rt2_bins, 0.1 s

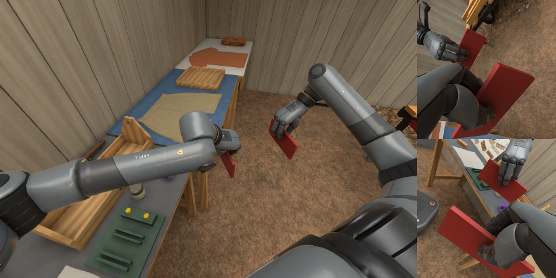R 438 -499 274, -2 -1 -100, 16 99 -2, 2, tips 16 38 123, 24 57 124, 6 56 124, -14 43 56. L 456 -251 276, 39 -7 -92, 16 99 -1, 2, tips 16 -37 123, 24 -56 125, 6 -56 125, -14 -42 57. Base. Head -25 44. Camera 124 -35 721, 65 -30 -69, -42 -91 0

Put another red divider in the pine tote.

0 128 128 128 128 128 128 255 128 128 128 128 128 128 128 128 128 128 128 128 128 128 128 128 128 128 255 128 128 128 128 128 128 128 128 128 128 128 128 150 128 128 128 128
